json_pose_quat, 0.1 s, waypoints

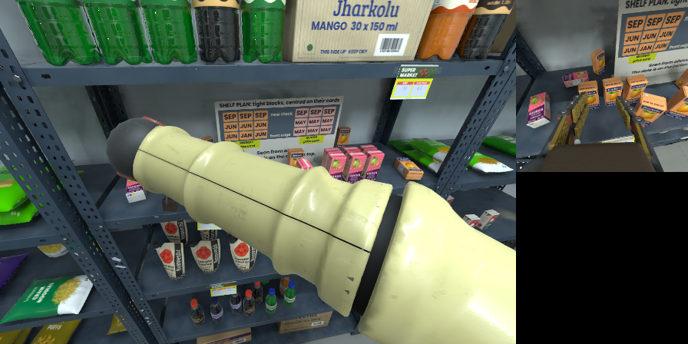R 557 259 111, 80 -9 -59, -12 -99 -2, 59. Base. Head -10 32. Camera 62 178 397, 83 -15 -53, -17 -98 0
{"arm": {"position": [0.557, 0.259, 0.111], "rotation": [0.019, 0.889, -0.059, 0.453], "gripper": 0.059}, "base": [0.000, 0.000, 0.000], "head": [-0.174, 0.559]}

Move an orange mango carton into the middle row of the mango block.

{"arm": {"position": [0.521, 0.205, 0.114], "rotation": [0.082, 0.876, -0.177, 0.441], "gripper": 0.068}, "base": [0.000, 0.001, 0.000], "head": [-0.176, 0.561]}
